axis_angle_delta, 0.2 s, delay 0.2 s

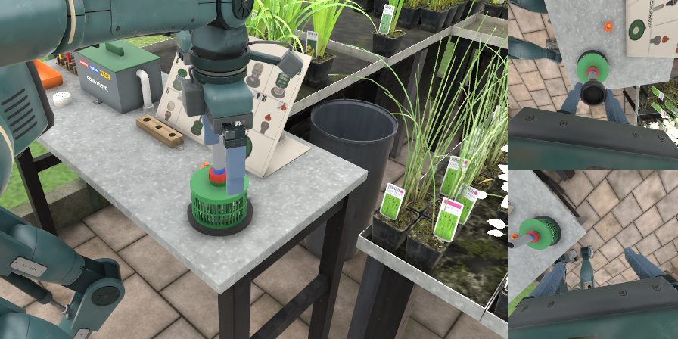R 397 -274 1077, 0 0 -100, 0 -100 0, 110. L 444 -41 1053, 0 0 -100, 100 9 0, 41. Base. Camera 275 -745 1409, 27 77 -58, 95 -32 2

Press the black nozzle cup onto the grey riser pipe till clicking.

right position: 0.0 0.0 0.0
left position: 0.2 -1.6 -0.6; rotation: -0.75 -0.67 0.01 0.4; gripper: 3.0
base: 0.0 0.0 0.0
